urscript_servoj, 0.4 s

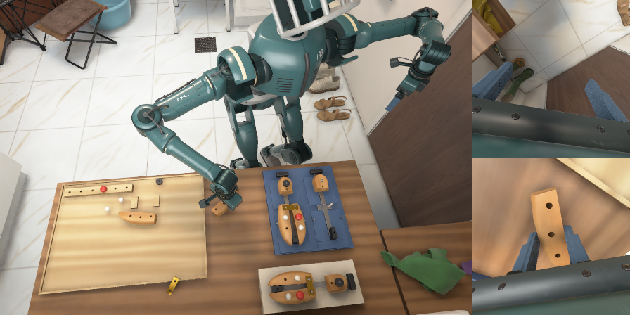R joints 89 84 -104 116 -96 77 102, 355 -391 786, -1 0 -100, -93 -36 1, 37. L joints 109 79 -85 127 -72 107 -107, 317 322 981, -1 0 -100, -39 92 0, 110. Torso joints 295. Base. Camera 653 -509 1756, -41 21 -89, 43 90 2
servoj([1.5607, 1.4624, -1.8203, 2.0294, -1.6814, 1.3456, 1.7766]) # right
rq_move(168) # right
servoj([1.9049, 1.3852, -1.4844, 2.2163, -1.2555, 1.8628, -1.8604]) # left
rq_move(0) # left
set_torso([0.295])
set_base([0.000, 0.000, 0.0000])

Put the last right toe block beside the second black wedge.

servoj([1.6165, 1.4847, -1.7519, 2.0506, -1.6227, 1.4558, 1.7658]) # right
rq_move(255) # right
set_base([0.000, 0.000, 0.0001])
